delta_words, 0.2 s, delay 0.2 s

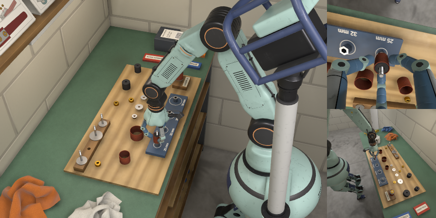R -26 1182 1089, 1 100 0, -58 1 -81, 32, tips 0 -24 146, 21 12 146, -21 12 146. Base. Camera 1268, 0 69 72, 100 0 0

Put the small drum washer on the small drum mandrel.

R up 1 open 8t500496500i503502500m496502501 B500500500
